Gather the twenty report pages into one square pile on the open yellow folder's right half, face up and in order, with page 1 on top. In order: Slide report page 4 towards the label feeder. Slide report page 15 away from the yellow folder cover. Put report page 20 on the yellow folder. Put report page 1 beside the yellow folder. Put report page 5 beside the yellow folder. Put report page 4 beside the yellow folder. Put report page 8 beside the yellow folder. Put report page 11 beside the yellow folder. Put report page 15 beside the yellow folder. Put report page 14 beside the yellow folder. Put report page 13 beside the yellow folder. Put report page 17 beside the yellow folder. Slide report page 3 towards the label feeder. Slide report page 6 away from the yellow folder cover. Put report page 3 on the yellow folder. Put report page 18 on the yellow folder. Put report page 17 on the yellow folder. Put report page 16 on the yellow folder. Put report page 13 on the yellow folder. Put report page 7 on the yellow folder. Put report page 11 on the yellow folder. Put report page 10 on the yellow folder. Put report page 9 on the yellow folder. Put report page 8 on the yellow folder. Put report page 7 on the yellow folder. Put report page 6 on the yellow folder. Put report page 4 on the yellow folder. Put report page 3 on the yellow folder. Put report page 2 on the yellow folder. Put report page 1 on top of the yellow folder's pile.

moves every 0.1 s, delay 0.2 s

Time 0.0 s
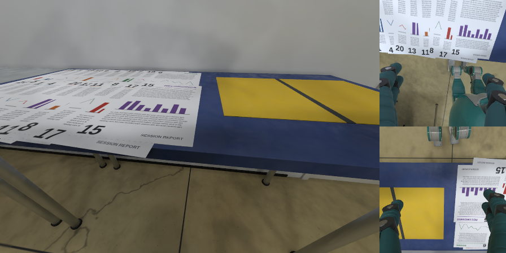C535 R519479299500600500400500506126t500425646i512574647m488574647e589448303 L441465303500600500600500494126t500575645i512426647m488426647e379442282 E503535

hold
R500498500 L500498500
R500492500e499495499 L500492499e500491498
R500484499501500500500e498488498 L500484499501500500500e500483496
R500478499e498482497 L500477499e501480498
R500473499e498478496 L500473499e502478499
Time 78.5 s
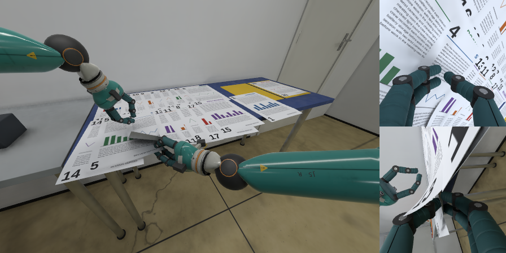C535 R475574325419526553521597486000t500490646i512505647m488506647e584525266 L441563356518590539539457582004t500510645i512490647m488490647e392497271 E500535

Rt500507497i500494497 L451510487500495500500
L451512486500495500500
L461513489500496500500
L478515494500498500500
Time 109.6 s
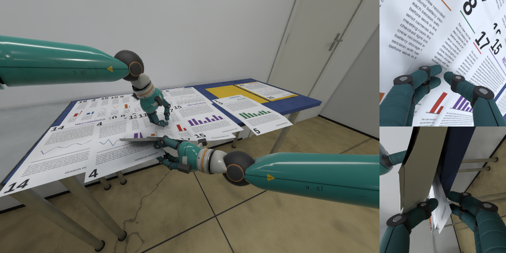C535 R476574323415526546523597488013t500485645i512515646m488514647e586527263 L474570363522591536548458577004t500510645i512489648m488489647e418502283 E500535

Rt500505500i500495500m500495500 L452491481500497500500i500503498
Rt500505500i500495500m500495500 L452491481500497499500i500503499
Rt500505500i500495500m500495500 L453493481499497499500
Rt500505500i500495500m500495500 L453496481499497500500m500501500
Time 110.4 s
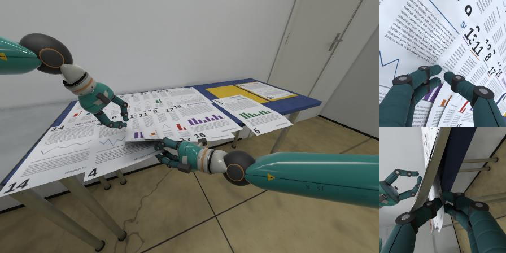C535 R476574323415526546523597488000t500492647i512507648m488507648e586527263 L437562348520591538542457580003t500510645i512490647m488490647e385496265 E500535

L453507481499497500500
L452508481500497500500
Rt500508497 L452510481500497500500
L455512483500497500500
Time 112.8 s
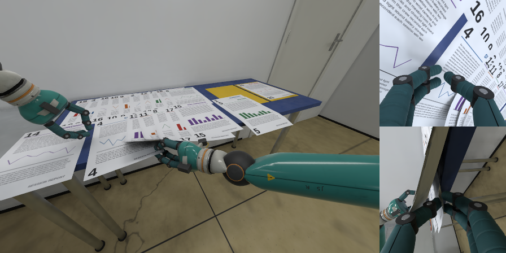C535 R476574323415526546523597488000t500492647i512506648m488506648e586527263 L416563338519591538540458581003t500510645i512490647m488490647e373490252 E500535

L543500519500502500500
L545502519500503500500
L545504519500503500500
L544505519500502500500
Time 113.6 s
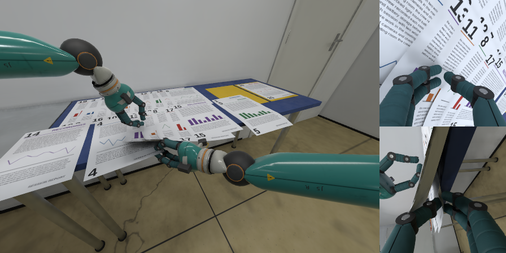C535 R476574323415526546523597488000t500492647i512506648m488506648e586527263 L456565355521591536546458578003t500510645i512490647m488490647e400500275 E500535

L529512512
L516513506
L506508503501500500500
L502503501
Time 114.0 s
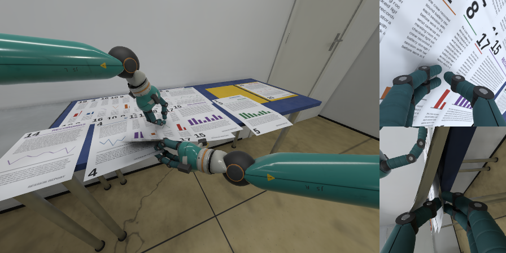C535 R476574323415526546523597488000t500492647i512506648m488506648e586527263 L473569363522591535548458577003t500510645i512490647m488490647e417502282 E500535

hold
hold
Li500498501m500498501
R501499497
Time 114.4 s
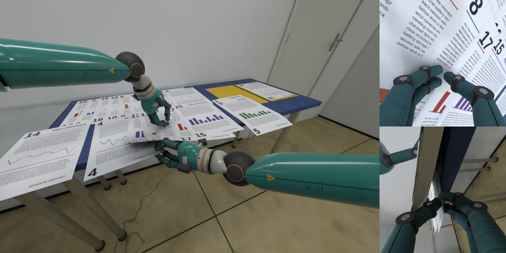C535 R476574323415526546523597488000t500492647i512506648m488506648e586527263 L475571364522591536548458577001t500510645i512492646m488492646e419503283 E500535

R505492484 Li500497501
R512485471e512538437 Li500497502
R520482463500500501500e515530435
R521481459501500502500 Li500496502m500497502
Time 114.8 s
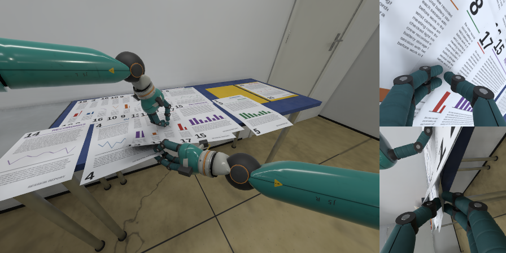C535 R478572318415526545523597488000t500492647i512506648m488506648e587532255 L475571364522590536548457577001t500510645i512492646m488492646e419503283 E500535

R520483455
R520484454501500502500 Lm500496502
R519485453501500503500 Li500496502
R519486453502499503500 Li500495502m500496501
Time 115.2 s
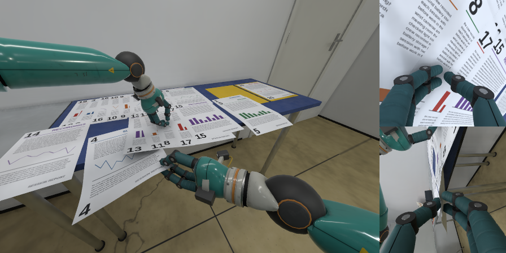C535 R487563300415524546521597488000t500492647i512506648m488506648e594542228 L475571364522590536548457577002t500510645i512492646m488492647e419503283 E500535

R518488453
R516491452501500502500
R516491451501500502500
R517491453501499502500 Lm500496501
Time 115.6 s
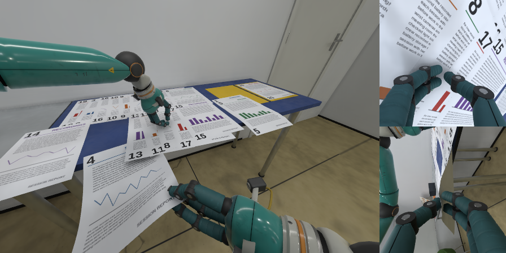C535 R496558279414521547518598490000t500492647i512506648m488506648e604539207 L475571364523590536548457577002t500510645i512491647m488491647e419503283 E500535

R521490464501500502500
R527488478 Li500495502
R535485496500501501500
R540482511500501501500
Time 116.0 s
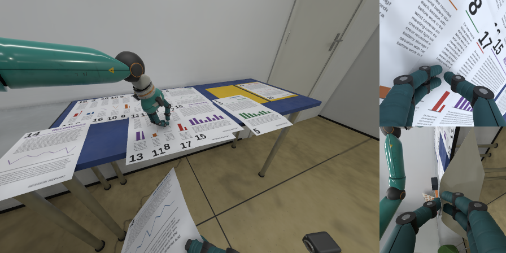C535 R505553261414518547516598492000t500492647i512506648m488506648e615529192 L475571364522590536548457577003t500510645i512491647m488491646e419503283 E500535

R542478521501501501500
R540476525500502500500e531447533 Li500494502
R536474526500502500500e523449524
R535472527e517447525 L498501499m500497502
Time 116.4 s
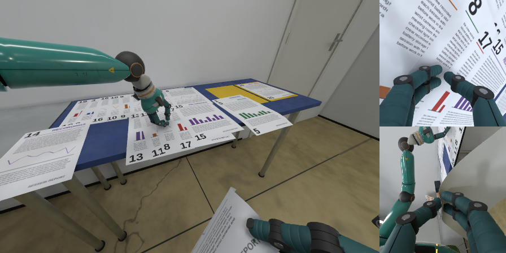C535 R523545266415518549515598491000t500492647i512506648m488506648e633509203 L475571364522590536548457577003t500510645i512491647m488490646e419503283 E500535

R534471529501502501500e514444524 L499497499
R532471529e509446519 L499489499
R529468529500503500500 L499475500
R525465529500504500500 L499465502i500502499m500502499
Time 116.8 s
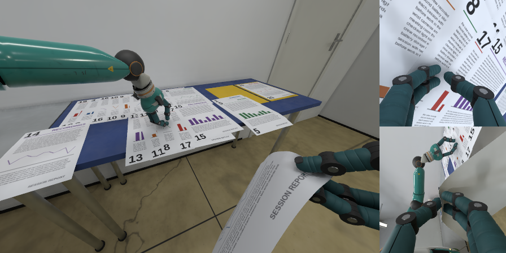C535 R539533278416518551515598491000t500492647i512506648m488506648e641485214 L475569363522591536548458577005t500510645i512487648m488488648e419503283 E500535

R523463530500504501500 L499462507i500504498
R522465531500504501500 L499470509i500504498
R522465532501504500500 L499483506i500503499
R521464533501505500500 L500494502m500501499
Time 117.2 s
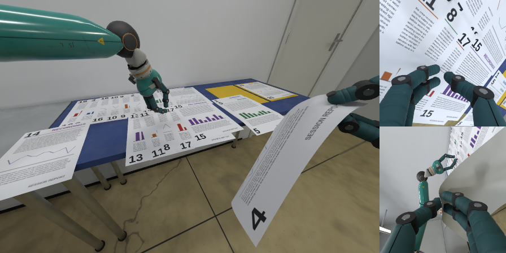C535 R550517291419518555514598490000t500492647i512506648m488506648e642463219 L474555366522590536547457577005t500510645i512488647m488489647e416497285 E500535

R517465535500505500500
R514467538500504500500
R512469539500504500500
R511470541500505501500
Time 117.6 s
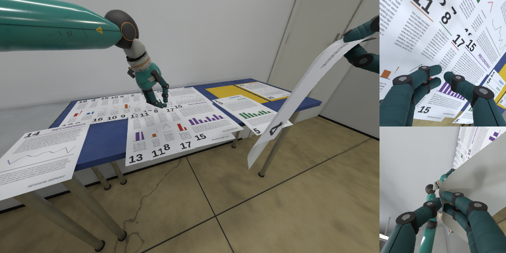C535 R559502307422518561514598489000t500492647i512506648m488506648e639449220 L474552367522591536548458577003t500510645i512490646m488490646e416494286 E500535

R508474543500505501500
R504480544500504500500
R498488548500504500500
R492495551500504501500
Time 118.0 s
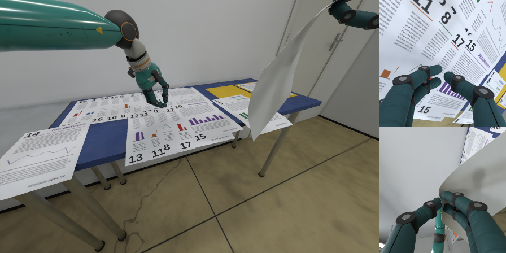C535 R563489325426517565513598489000t500492647i512506648m488506648e639453224 L474552367522591536548458577003t500510645i512490646m488490646e416494286 E500535

R489498552500504501500e487508546
R488499551500504500500e483500546
R488499551500503500500e480498544 L500500500500501500500
R489502551500503500500e477499543
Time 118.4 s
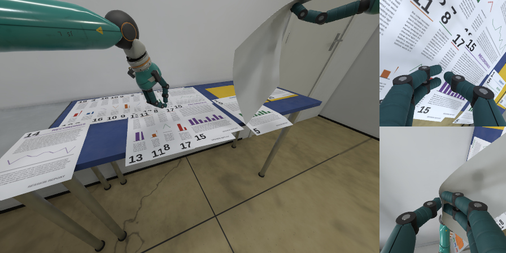C535 R559487348430517569512599488000t500492647i512506648m488506648e636460240 L474552367522591536548457577003t500510645i512490646m488490646e416494286 E500535

R489499551500504500500e473495542 L500499501500500500500
R488501551500504500500e469494542
R488499551500504500500e465493541
R489500546500503500500e465495535
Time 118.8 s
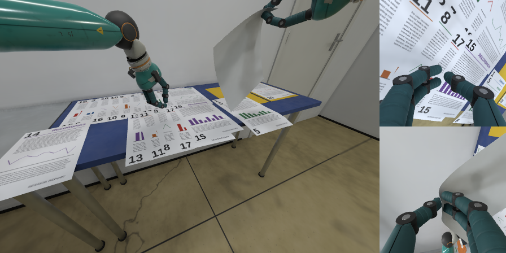C535 R554488371433518572512598487000t500492647i512506648m488506648e626458260 L474552367522591536548458577003t500510645i512490646m488490646e417494286 E500535

R494499527
R499500508
hold
hold
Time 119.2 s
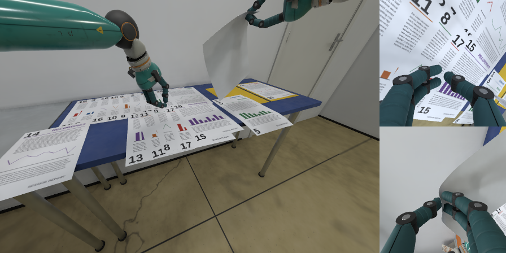C535 R550487386435518574512598487000t500492647i512506648m488506648e612456275 L474552367523591536548458577003t500510645i512490646m488490646e417494286 E500535

R500500500500501500500
hold
hold
hold
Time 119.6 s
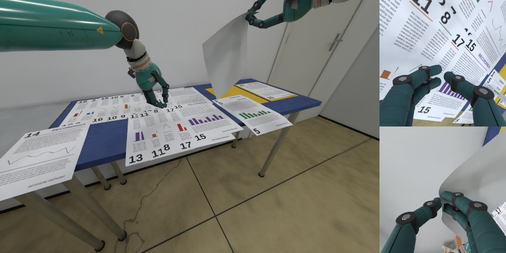C535 R550487386435518574512598487000t500492647i512506648m488506648e612456275 L474552367523591536548458577003t500510645i512490646m488490646e417494286 E500535

hold
hold
B500498501
B501494505
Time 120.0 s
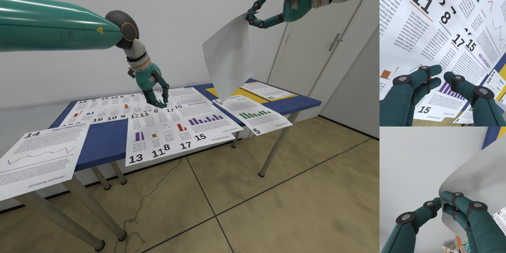C535 R550487386435517574512598487000t500492647i512506648m488506648e613456275 L474552367523591536548458577003t500510645i512490646m488490646e417494286 E500535

B502488510
B503482514
B504477517
B505474521
